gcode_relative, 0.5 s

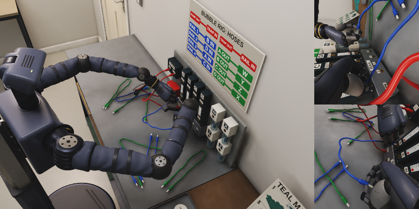R 568 -281 105, -28 -12 -95, 57 78 -26, 0, tips 18 36 106, 19 56 108, 7 45 63, -10 43 56, -22 42 51. L 700 -133 121, 70 -20 -68, 28 96 0, 0, tips 16 -37 124, 17 -57 125, 7 -45 63, -10 -43 56, -22 -42 51. Base. Camera -78 -871 1157, 47 53 -71, 75 -66 0

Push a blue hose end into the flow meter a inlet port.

T2 G91 G1 X6.1 Y-2.5 Z0.1
